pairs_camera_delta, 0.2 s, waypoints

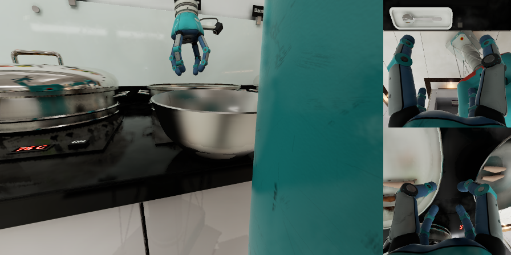R -6 -158 410, 5 98 17, -50 17 -85, 52, tips 0 -33 123, 32 0 123, 0 32 123, -33 0 123. L -295 -195 18, 0 95 31, 50 -27 82, 126, tips 0 73 123, 73 0 123, 0 -73 123, -73 0 123. Camera 993, 0 -95 -31

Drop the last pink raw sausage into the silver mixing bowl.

R: position x=-18 y=-14 z=+45 rotation rx=+3.0 ry=-0.6 rz=+1.7 grip=-1 thumb thumb_x=+0 thumb_y=+0 thumb_z=+0 index index_x=+0 index_y=+0 index_z=+0 middle middle_x=+0 middle_y=+0 middle_z=+0 ring ring_x=+0 ring_y=+0 ring_z=+0
